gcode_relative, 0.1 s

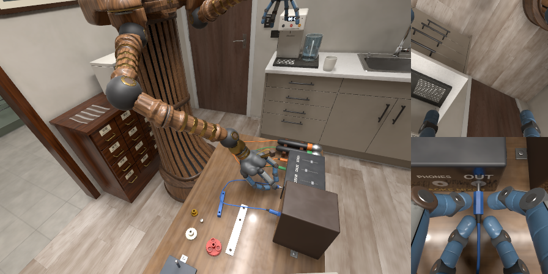R 839 -256 53, 65 16 -75, -34 -82 -47, 28, tips 0 -27 179, 27 0 179, 0 21 179, -20 0 179. L 469 568 528, 0 0 -100, 0 -100 0, 195, tips 0 110 179, 110 0 179, 0 -110 179, -110 0 179. Base. Camera 985 -786 754, -53 56 -63, 77 62 -10

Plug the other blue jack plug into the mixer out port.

T1 G91 G1 X0.0 Y0.0 Z0.0 A0.0 B0.0 C0.0 S23.2
T1 M100 (middle) 0.0 -2.2 0.0
T1 M100 (ring) 2.1 0.0 0.0
